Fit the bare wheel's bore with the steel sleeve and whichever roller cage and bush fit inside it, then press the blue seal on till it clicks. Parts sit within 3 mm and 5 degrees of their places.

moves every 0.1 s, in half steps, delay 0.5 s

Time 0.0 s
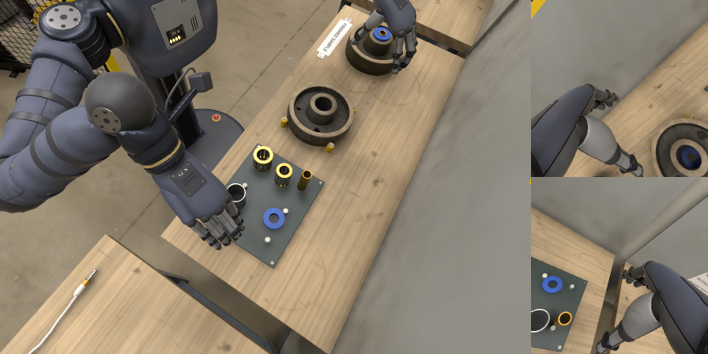C567 R484618282500600500573500432096t515488623i521606624m504606625r487607622l472604602e401617291 L570617373500600500427500568096t515512623i521394624m504394625r487393622l472396602e566606460

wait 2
Li501500500r500511501l500502501
Li502500500m501500500r500542494l502524507
Lm502500500r502564467l506554496
Li502500500r503552448l507562468
Lr502525453l504539454
Lr501504475l502513465
Ll501500485
Lt500499500i500501500m500501500r500500497l501500494
R494500497 L493502495t500491501i500512501m500509500
R483500494 L482508486t500489501i500515501m500512500
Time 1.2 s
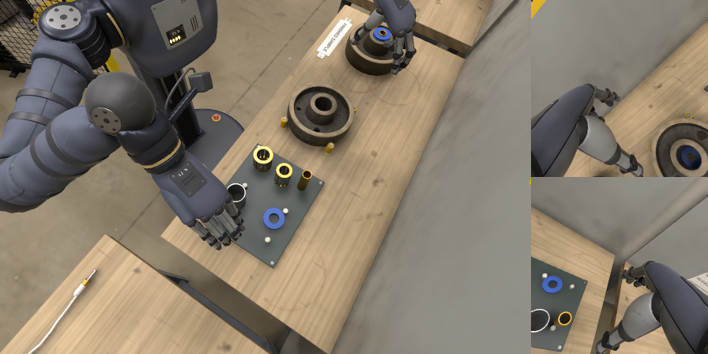C567 R484618282500600500573500432096t515488623i521606624m504606625r487607622l472604602e401617291 L570617373500600500427500568096t515512623i523395624m506394625r489456592l477449599e566606460

R462500487 L464516470500502500500t500485501i500513500m500512500
R439500478 L443524453500504500500t500487500i500504500m500512500l500500499
R422500472 L428528443500504500500t500494500i500505500m500505500
R413500469 L423532437500506500500t500495500i500504500m500505500
R411498467 L421534438500506500500t500495500i500502500m500501500
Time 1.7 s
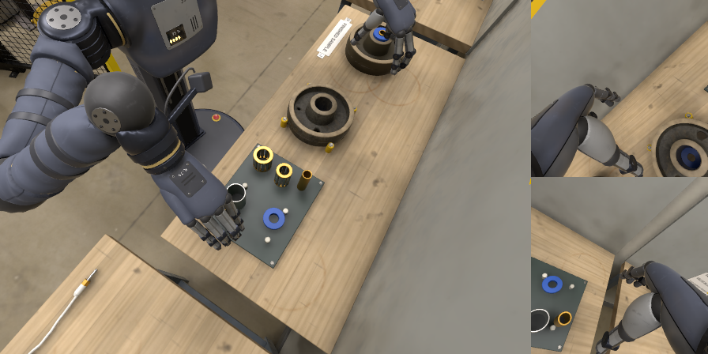C567 R483618282500600500573500432096t515488623i521606624m504606625r487607622l472604602e401617291 L570617372500600500427500568096t515510624i524398625m506396625r490460566l479461561e566606460

R411498469 L423534437500504500500t500486499i500504500m500506499r500499498l500499498e486498425
R416500471 L423534437500504500500t500496500i500503500m500502500r500499500l501500500
R420500472 L423532435500506500500t500503500i500501500
R437498478 L423534435500506500500r500500501l500500501
R460500485 L423534437498504500500
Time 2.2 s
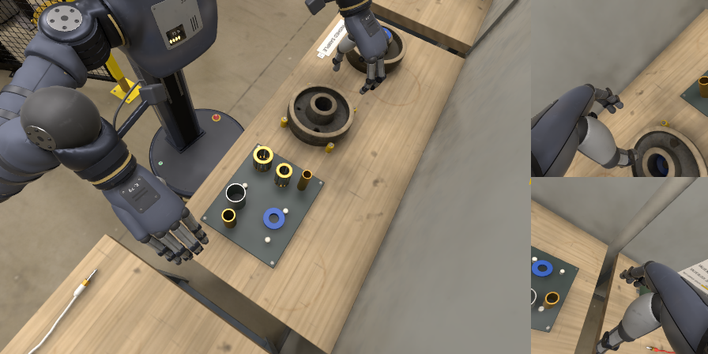C567 R466618276500600500573500432096t515488623i521606624m504606625r487607622l472604602e383617294 L554624359500600500429500571067t515494624i524413625m506411625r490460566l479461560e566607446

R481500492 L423536437498504500500
L423536437500506500500e458504427
L423534437500506500500
L423532437498504500500
L421534438498504500500
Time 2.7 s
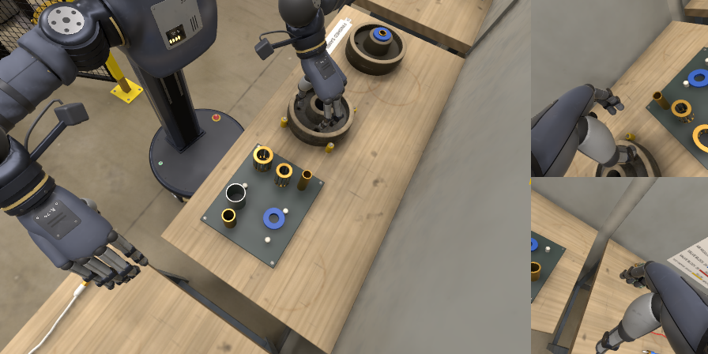C567 R444618268500600500573500432096t515488623i521606624m504606625r487607622l472604602e363614303 L533634341500600501433499574060t515490624i524415625m506414625r490459566l479461560e560609424

L423534437498506500500e439504435
L426532439498506500500e440476445
L430532442498506500500e442464453
L446530457e453482466
L470526474
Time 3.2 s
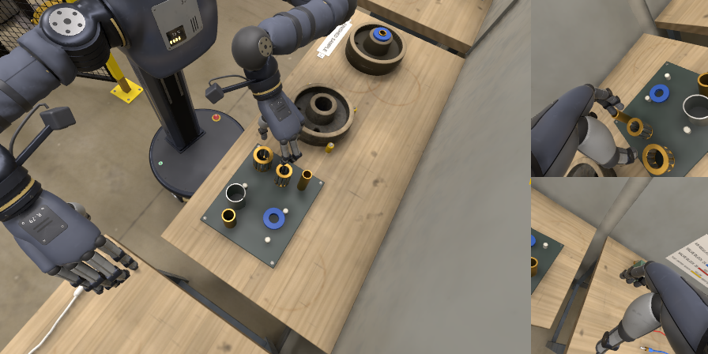C567 R442618267500600500573500432096t515488623i521606624m504606625r487607622l472604602e361614304 L511643323500600501436499577062t515491624i524415625m506414625r490460566l478461560e548611403

L489518489
L498508498
hold
hold
L500502502
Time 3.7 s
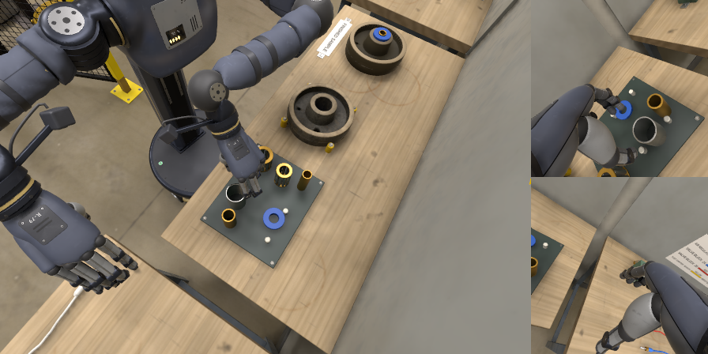C567 R442618267500600500573500432096t515488623i521606624m504606625r487607622l472604602e361614304 L492653307500600500440500580062t515491624i524415625m506414625r490460566l478461560e532608388

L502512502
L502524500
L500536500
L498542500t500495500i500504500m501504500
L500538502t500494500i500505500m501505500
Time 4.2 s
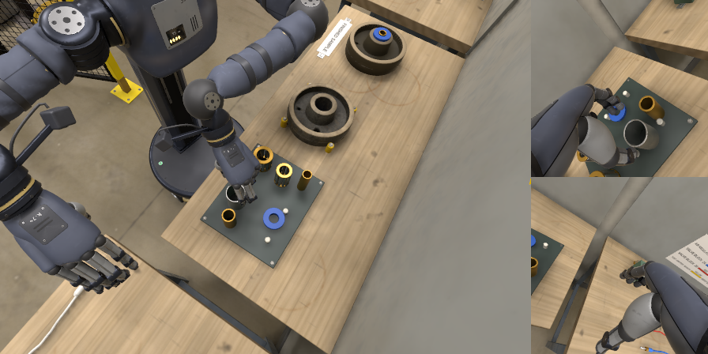C567 R442618267500600500573500432096t515488623i521606624m504606625r487607622l472604602e361614304 L490655306500600500440500580062t515491624i524415625m506414625r490460566l478461560e530609387

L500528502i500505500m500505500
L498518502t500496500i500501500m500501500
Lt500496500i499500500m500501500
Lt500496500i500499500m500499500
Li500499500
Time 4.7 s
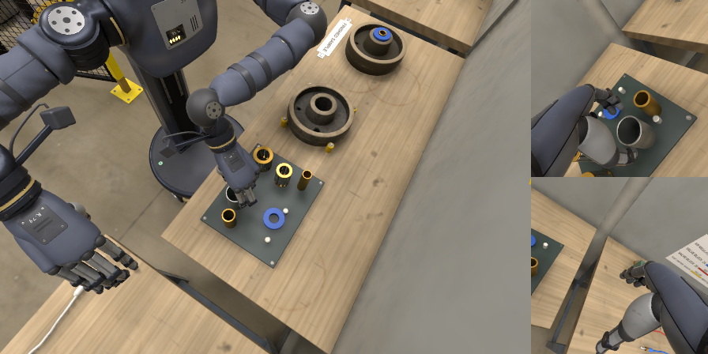C567 R442618267500600500573500432096t515488623i521606624m504606625r487607622l472604602e361614304 L490663306500600500440500580061t515491624i524415625m506415625r490460566l478461560e530613387

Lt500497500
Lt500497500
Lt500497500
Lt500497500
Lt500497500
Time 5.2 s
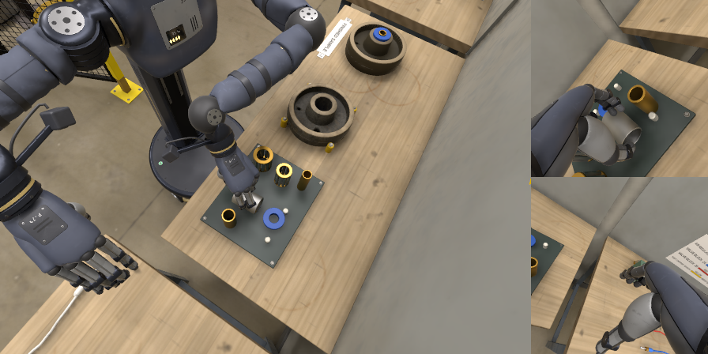C567 R442618267500600500573500432096t515488623i521606624m504606625r487607622l472604602e361614304 L490667306500600500440500580051t515483624i523418625m506417625r490460566l478461560e530616387

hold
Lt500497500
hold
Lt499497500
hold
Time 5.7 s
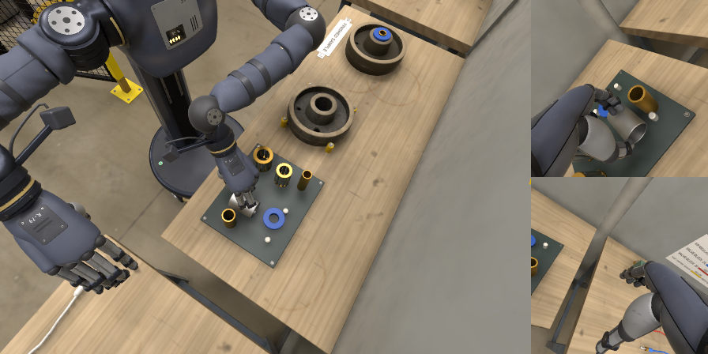C567 R442618267500600500573500432096t515488623i521606624m504606625r487607622l472604602e361614304 L490667306500600500440500580047t515479624i524418625m506416625r490460566l478461560e530616387

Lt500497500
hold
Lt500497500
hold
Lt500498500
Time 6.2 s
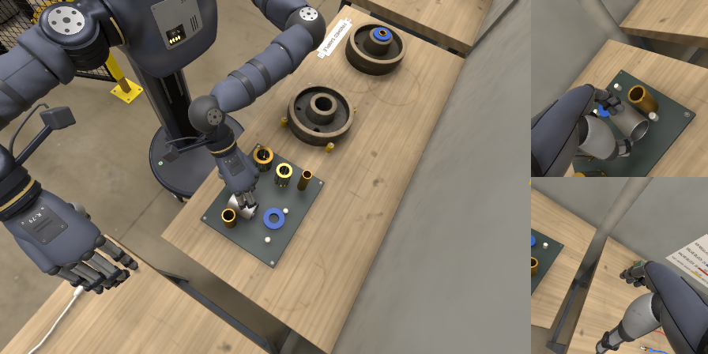C567 R442618267500600500573500432096t515488623i521606624m504606625r487607622l472604602e361614304 L490667306500600500440500580044t515476624i524418625m506416625r490460566l478461560e530616387

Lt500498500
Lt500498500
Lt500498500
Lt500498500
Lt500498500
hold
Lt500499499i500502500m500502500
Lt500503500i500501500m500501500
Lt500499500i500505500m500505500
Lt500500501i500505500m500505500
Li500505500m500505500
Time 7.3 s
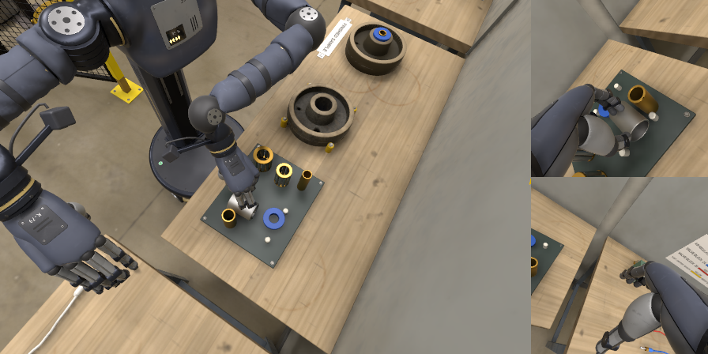C567 R442618267500600500573500432096t515488623i521606624m504606625r487607622l472604602e361614304 L490667306500600500440500580035t515468624i524419625m506417625r490460566l478461560e530616387

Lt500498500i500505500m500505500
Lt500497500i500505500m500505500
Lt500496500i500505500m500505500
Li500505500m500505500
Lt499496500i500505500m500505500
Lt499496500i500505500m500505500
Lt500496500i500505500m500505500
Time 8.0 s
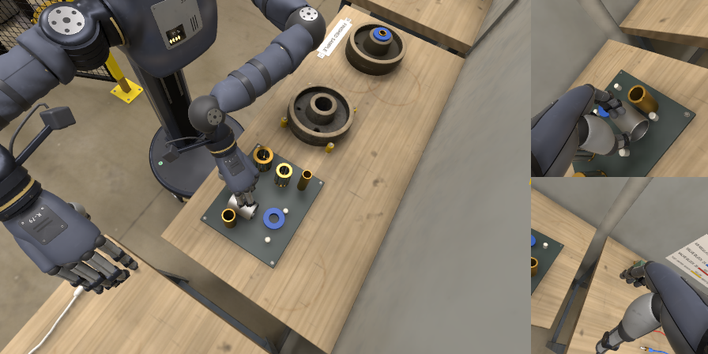C567 R442618267500600500573500432096t515488623i521606624m504606625r487607622l472604602e361614304 L490667306500600500440500580028t515467625i524426625m506423625r490460566l478461560e530616387

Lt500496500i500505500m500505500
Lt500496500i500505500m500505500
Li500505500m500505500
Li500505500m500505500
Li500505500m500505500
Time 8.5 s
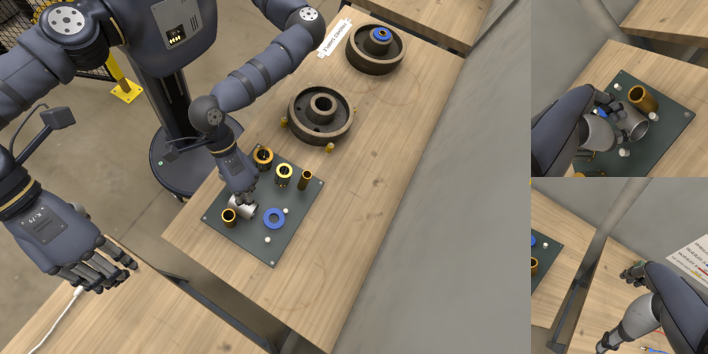C567 R442618267500600500573500432096t515488623i521606624m504606625r487607622l472604602e361614304 L490667306500600500440500580014t515462625i524433625m506431625r490460566l478461560e530616387

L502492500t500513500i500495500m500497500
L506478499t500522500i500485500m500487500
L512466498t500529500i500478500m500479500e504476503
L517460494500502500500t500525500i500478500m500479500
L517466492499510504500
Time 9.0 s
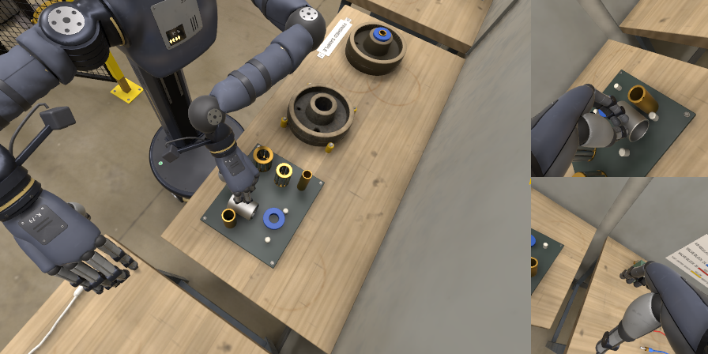C567 R442618267500600500573500432096t515488623i521606624m504606625r487607622l472604602e361614304 L490667306500600500440500580003t515457625i524441626m506439625r490460566l478461560e530616387

L513482494495522511500
L512496496494530515500
L512500496494532517500
L512500496492532517500
L509502495492532517500
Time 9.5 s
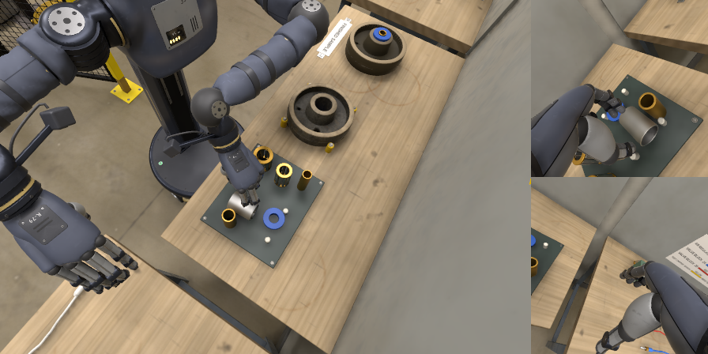C567 R442618267500600500573500432096t515488623i521606624m504606625r487607622l472604602e361614304 L493659305499600500441500581054t515487625i524418626m506418626r490460566l478461560e531612388

L509502495492532517500
L513504492494532517500
L513504492494532517500e514522518
L513504492492532517500
L511504493492532517500
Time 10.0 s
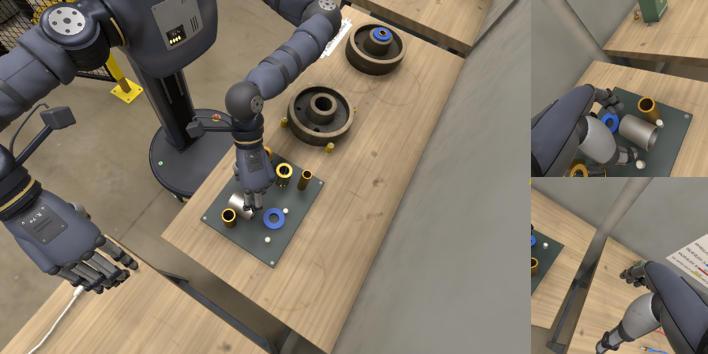C567 R442618267500600500573500432096t515488623i521606624m504606625r487607622l472604602e361614304 L496658304485599496467499594062t515492625i524415626m506415625r490460566l478461560e540616395

L511506493494532517500
L511506491492532515500
L511506493492532515500
L509506493494532517500
L507506493494532517500
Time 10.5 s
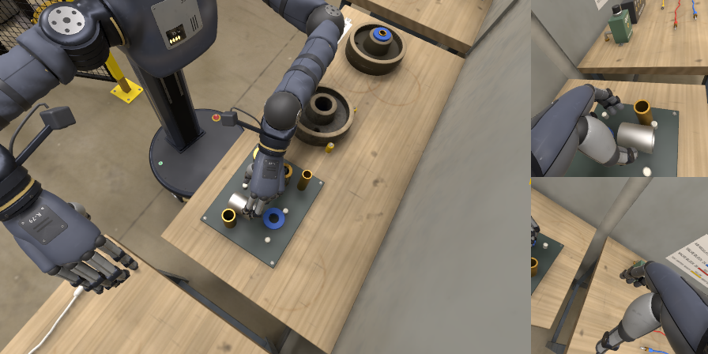C567 R442618267500600500573500432096t515488623i521606624m504606625r487607622l472604602e361614304 L498659301468595497497502600062t515492625i524415626m506415625r490460566l478461560e545623400

L507508495492532515500
L507508495492532515500e468492468
L507510493494530513500e461478461
L511516491495522509500e454478456
L509524493497512506500e461488467
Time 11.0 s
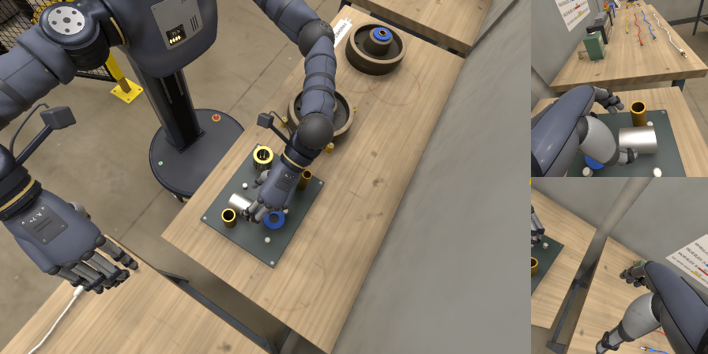C567 R442618267500600500573500432096t515488623i521606624m504606625r487607622l472604602e361614304 L501660299453588504527510596062t515492625i524415626m506415625r490460566l478461560e541632399

L505530495498506502500e471494482
R500500502 L504526499500502500500e485498490
L502514500e496498499
Le500498502
hold
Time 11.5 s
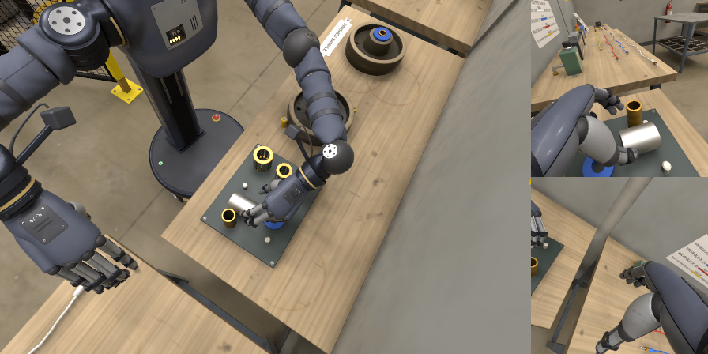C567 R442618267500600500573500432096t515488623i521606624m504606625r487607622l472604602e361614304 L502664298444582512548520585062t515492625i524415626m506415625r490460566l478461560e530631389

hold
L496512502
L492524503
L492530503500498500500e507512507
L492530503
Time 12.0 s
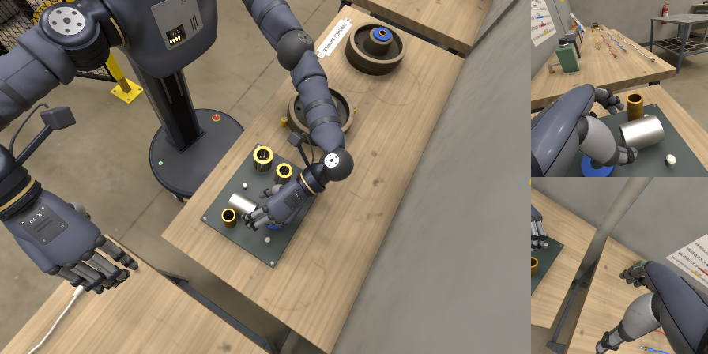C567 R442618267500600500573500432096t515488623i521606624m504606625r487607622l472604602e361614304 L503668297444582512549521584062t515492625i524415626m506415625r490460566l478461560e527630386

L493526505
L492522503t500498500i500504500m500504500
L496512502t500497500m500505500
L498506500i500504500m500505500
Li500505500m500505500
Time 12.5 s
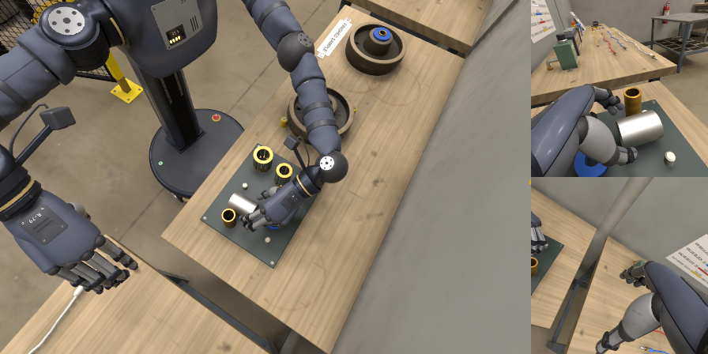C567 R442618267500600500573500432096t515488623i521606624m504606625r487607622l472604602e361614304 L502673298444582512549521585062t515492625i524415626m506415625r490460566l478461560e527632387

Lt500497500i500505500m500505500
Li500505500m500505500
Li500505500m500505500
Lt500497500i500505500m500505500
Lt500496500i500501500m500502500
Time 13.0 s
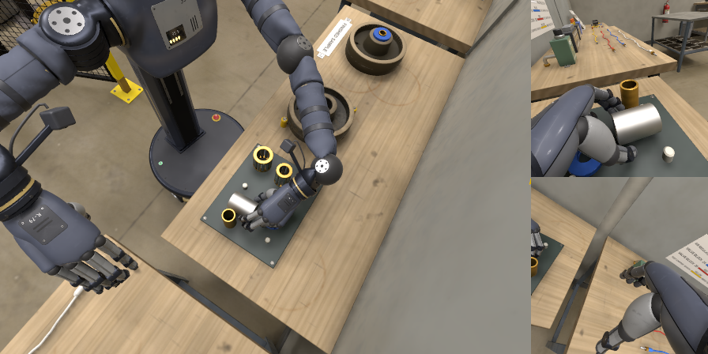C567 R442618267500600500573500432096t515488623i521606624m504606625r487607622l472604602e361614304 L500677298444582512549521585056t515490625i524419626m506419626r490460566l478461560e527635388

Lt500494499i500503499m500502499
Lt501483497i499508498m500507497r500500497l501500498
Lt502473494i499514497m500513496
Lt502471493i499514497r500500497l501499497
L502496502t502470493i498516497m499515496r500500497l501500497
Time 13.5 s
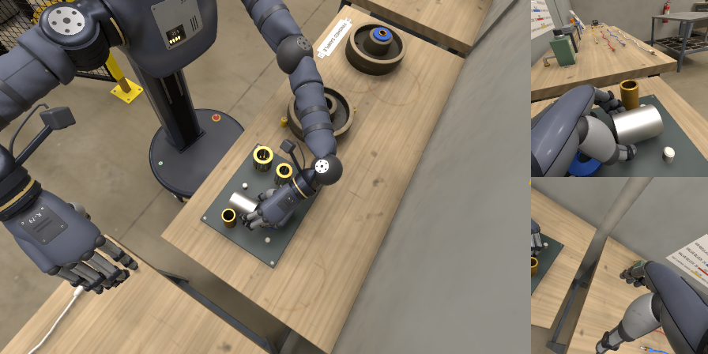C567 R442618267500600500573500432096t515488623i521606624m504606625r487607622l472604602e361614304 L500677298444582512549521585047t515487625i524425626m506426626r490460566l478461560e527635388

L506484501r500500497
L510470503m499516495r500500497l500500498
L513460506m500515495r500500497l500500498
L515454510500500498500e530472512
L511460511497498490500m500513496r500499497l500499498e541468521
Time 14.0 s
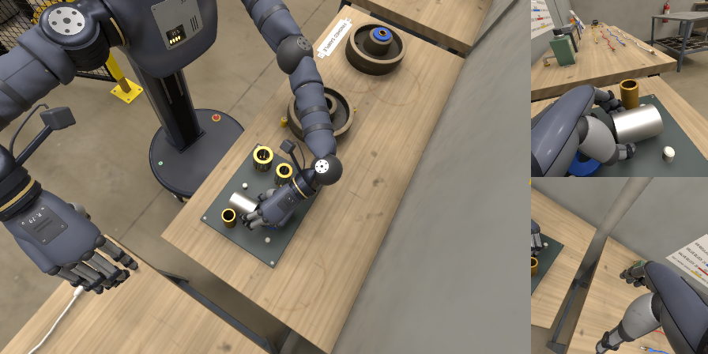C567 R442618267500600500573500432096t515488623i521606624m504606625r487607622l472604602e361614304 L500677298444582512549521585044t515484624i524426625m507426625r490460563l479460557e527635388

L507474511493496481500
L501486510493494475500
L499488508490492469500r500499499l500499498
L497490508488492467500
L497490508490492467500
